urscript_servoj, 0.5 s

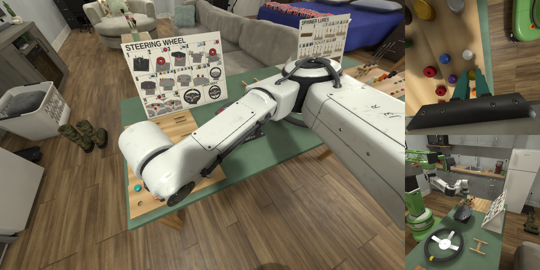R joints 28 84 -103 135 77 -85 18, 666 202 22, 0 0 -100, -100 0 0, 18. Torso joints 382. Base. Camera 512 166 442, 58 -24 -78, -39 -92 0
servoj([0.4880, 1.4675, -1.7891, 2.3590, 1.3416, -1.4913, 0.3175])
rq_move(207)
set_torso([0.382])
set_base([0.000, 0.000, 0.0000])

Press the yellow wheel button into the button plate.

servoj([0.5362, 1.5399, -1.6887, 2.3796, 1.4631, -1.5112, 0.2745])
rq_move(234)
set_base([0.000, 0.000, -0.0001])
